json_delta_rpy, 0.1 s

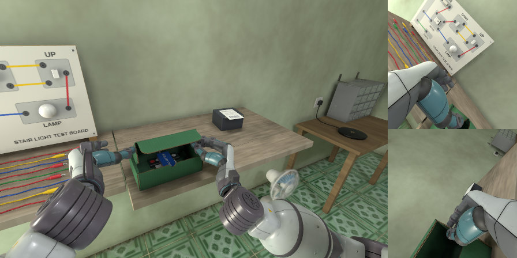R 774 -66 918, 90 43 10, 42 -90 10, 2, tips 21 45 153, 30 68 155, 6 68 154. L 795 187 951, 67 -71 -23, -71 -70 10, 74, tips 21 -11 153, 30 -105 155, 6 -105 154. Base. Camera 298 191 1250, 79 -40 -46, -44 -90 2

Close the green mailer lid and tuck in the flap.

{"right": {"grip": 0.00}, "left": {"position": {"x": 12.5, "y": -2.3, "z": 0.4}, "rotation": {"roll": 0.1, "pitch": 4.0, "yaw": -4.2}, "grip": 0.63}}
